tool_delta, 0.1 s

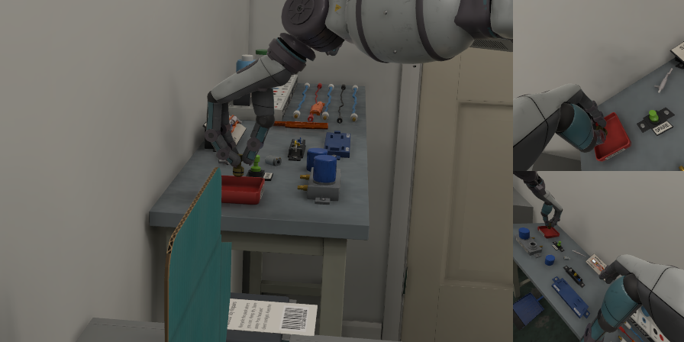R 231 217 1767, 0 100 0, -98 0 -18, 119, tips 21 -14 152, 30 130 154, 6 130 155. L -18 344 1350, 0 100 0, 99 0 -10, 2, tips 22 -44 153, 33 -68 155, 9 -64 154. Base. Camera 418, 1 27 96, 100 -3 0

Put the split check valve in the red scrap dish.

R500500500t500500500i500500500 L500500523500500500498t500490497i498507498m499504498 B500500500
